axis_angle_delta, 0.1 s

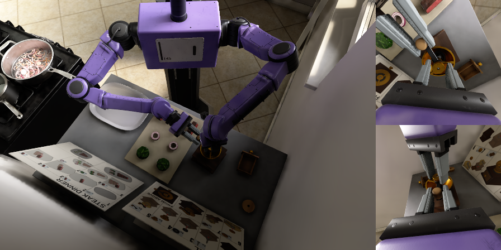R 498 65 142, 57 76 -31, 80 -60 1, 25. L 537 115 147, 0 0 -100, -17 99 0, 38. Base. Camera 836 21 1074, -40 0 -92, 3 100 -1

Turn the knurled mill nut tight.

right position: -0.1 0.0 0.0
left position: 0.0 0.0 0.1; rotation: 0.00 0.00 1.00 35.0
base: 0.0 0.0 0.0
